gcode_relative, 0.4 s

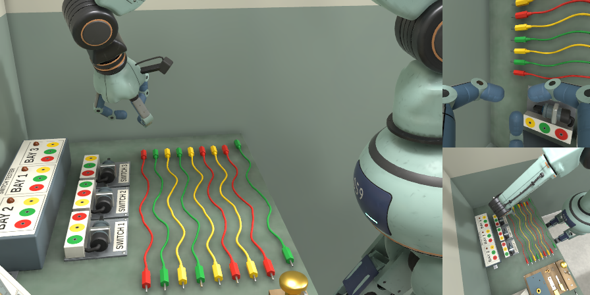R 478 -192 125, -23 -49 -84, 46 71 -54, 32, tips 0 -24 132, 21 12 132, -21 12 133. Base. Camera 455 749 483, -14 -90 -42, -99 15 0

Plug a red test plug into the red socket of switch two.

G91 G1 X6.5 Y-33.8 Z-36.3 A-0.7 B-1.4 C-13.9 S31.6
